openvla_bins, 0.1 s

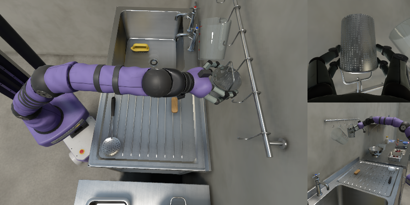R 226 -66 575, 87 -6 49, -29 -87 39, 74, tips 18 -45 147, 18 45 147, -18 46 146, -18 -48 147. Camera 965, 0 -41 -91

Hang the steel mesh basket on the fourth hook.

128 128 128 128 128 128 120 128 127 128 128 129 128 128 130 129 128 127 129
